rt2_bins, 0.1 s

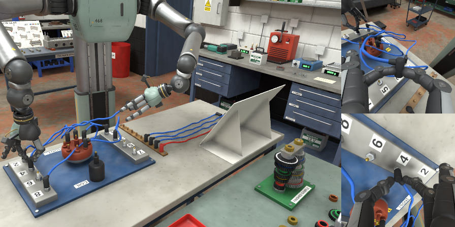R 496 -469 93, -7 0 -100, -71 -70 5, 14, tips 0 -16 145, 23 84 143, 0 16 147, -23 81 144. L 470 -69 200, -52 -70 -49, -80 60 -1, 9, tips 0 16 129, 23 -84 143, 0 -11 131, -23 -78 145. Base. Camera 1455 -568 672, -74 53 -41, 56 82 6

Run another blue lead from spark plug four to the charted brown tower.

0 128 132 146 128 128 128 220 128 125 128 128 133 125 128 130 128 128 131 127 128 128 128 128 128 128 255 128 128 128 128 128 128 128 128 128 128 128 128 128 128 128
